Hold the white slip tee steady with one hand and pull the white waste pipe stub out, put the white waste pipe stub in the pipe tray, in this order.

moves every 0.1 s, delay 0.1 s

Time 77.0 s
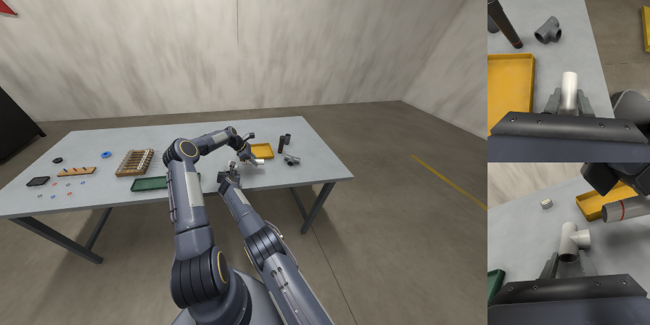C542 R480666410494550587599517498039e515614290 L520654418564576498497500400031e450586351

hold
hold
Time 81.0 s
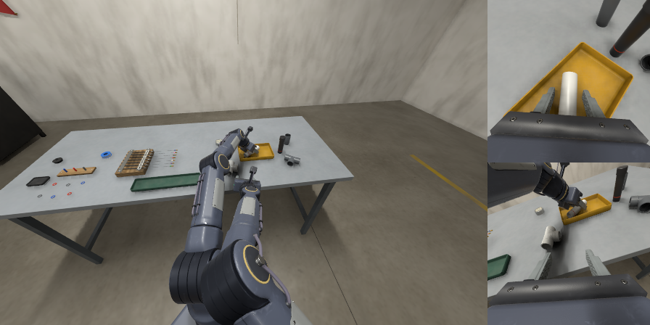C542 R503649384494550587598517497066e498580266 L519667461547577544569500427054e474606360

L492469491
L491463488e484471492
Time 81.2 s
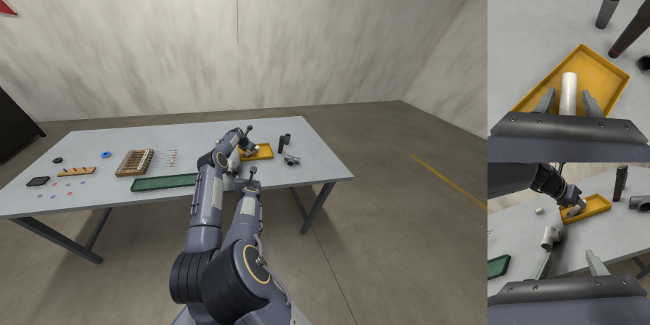C542 R503649384494550587598517497066e497580266 L518663460547577544569500428054e472602359

L491459487e483471490
L490459486
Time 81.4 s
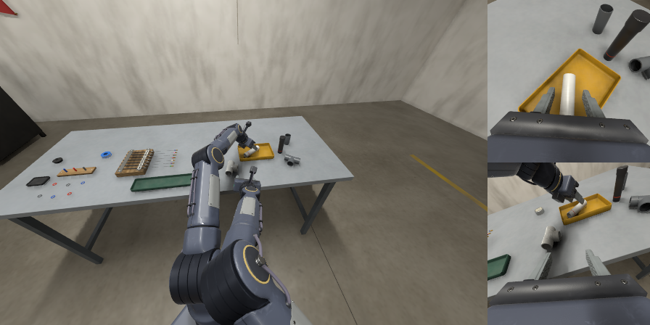C542 R503649384494550587598517497066e498580266 L516655458547576544569500428054e468595358

L492466483
L497478480
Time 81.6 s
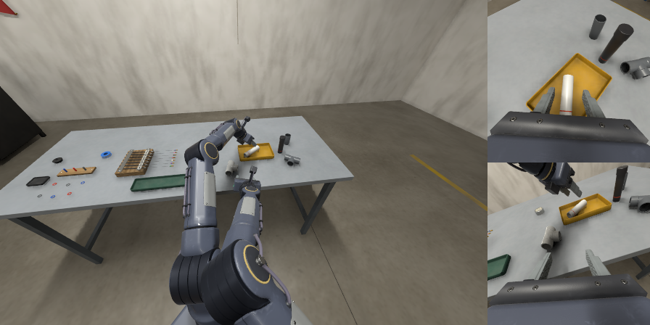C542 R503649384494550587598517497066e498580266 L514647456547576544569500428054e465588355

L500489483
L500495490
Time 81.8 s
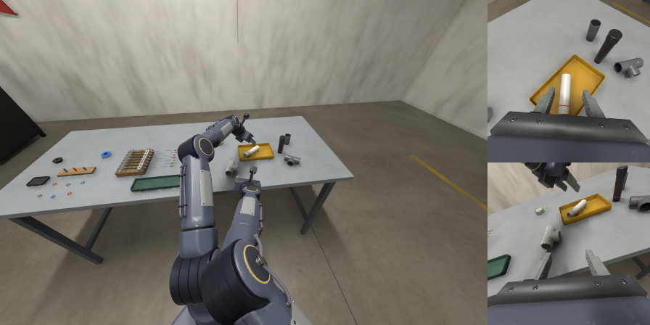C542 R503649384494550587598517497066e498580266 L513642452547577544569500427054e462582352

hold
hold
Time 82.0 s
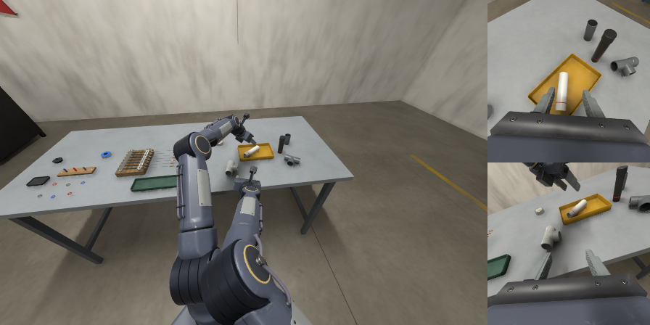C542 R503649384494550587598517497066e498580266 L513641450547577544569500428054e461579351

hold
hold
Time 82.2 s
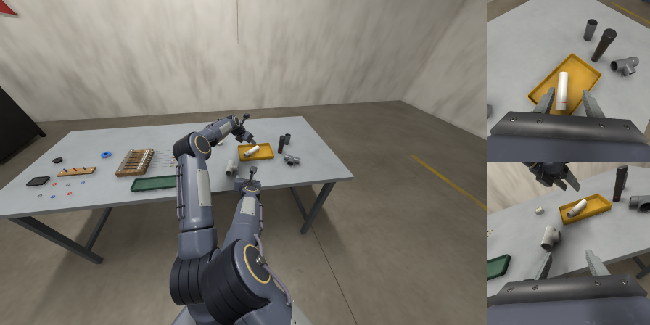C542 R503649384494550587598517497066e498580266 L513641450547577544569500428054e461579351

hold
L500499499
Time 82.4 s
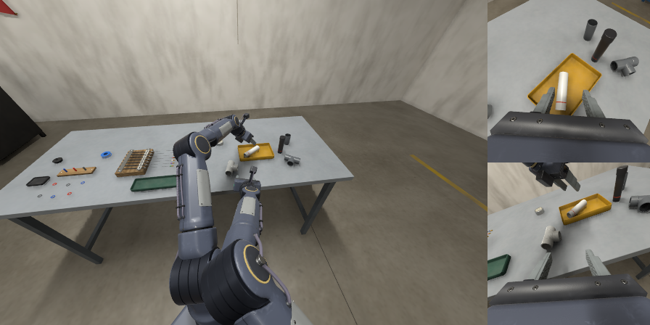C542 R503649384494550587598517497066e498580266 L513641450547577544569499427054e461579351

hold
hold
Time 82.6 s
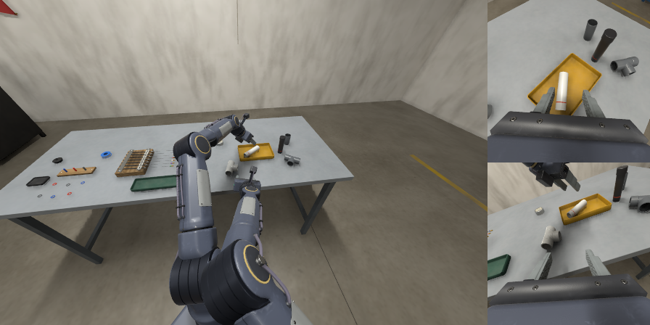C542 R503649384494550587598517497066e498580266 L513641450547577544569499427054e461579351

hold
hold
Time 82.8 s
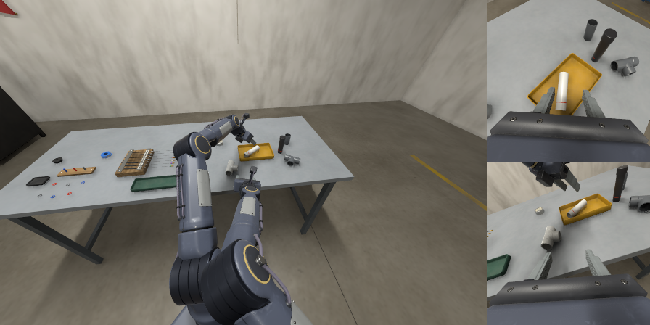C542 R503649384494550587598517497066e498580266 L513641450547577544569499427054e461579351

done
